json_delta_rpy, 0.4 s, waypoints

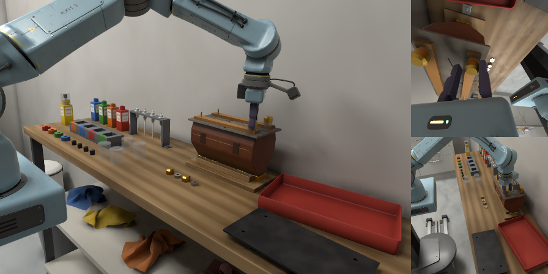R 586 -270 185, 1 1 -100, -89 -45 -1, 34. Base. Camera -26 -654 350, 72 63 -28, 67 -74 5

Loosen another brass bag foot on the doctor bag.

{"arm": {"position": {"x": 0.5, "y": -0.2, "z": -0.5}, "rotation": {"roll": 0.0, "pitch": 0.2, "yaw": 0.7}, "grip": 0.00}, "base": {"forward": 0.0, "left": -0.1, "turn_left": 0.0}}
